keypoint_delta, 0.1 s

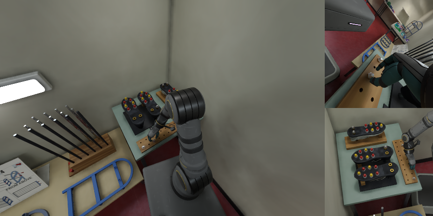R -55 658 317, 0 100 1, -83 0 -55, 14, tips 12 21 104, 13 58 105, 5 36 62. Base. Camera 1490, 0 75 66, 100 0 0

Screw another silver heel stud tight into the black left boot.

R501518500495500498503500503t500501500i499498500
